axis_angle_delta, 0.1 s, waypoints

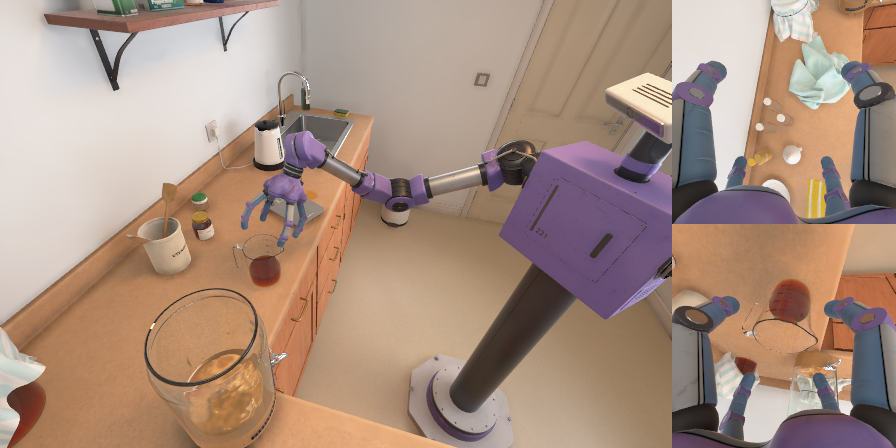R 764 -478 1108, 46 20 -87, -5 98 19, 159, tips 0 -92 181, 86 0 181, 0 86 181, -86 0 181. L 410 667 1495, 64 -14 -75, 5 -97 23, 195, tips 0 110 179, 110 0 179, 0 -110 179, -110 0 179. Camera 923 266 1750, -35 -68 -64, -90 42 5

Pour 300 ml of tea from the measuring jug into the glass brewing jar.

right position: 2.2 1.0 -3.1; rotation: -0.19 -0.17 -0.97 1.1; gripper: 16.3; thumb: 0.0 0.1 -0.1; index: -0.1 0.0 -0.1; middle: 0.0 -0.1 -0.1; ring: 0.1 0.0 -0.1
left position: 0.0 0.0 0.0
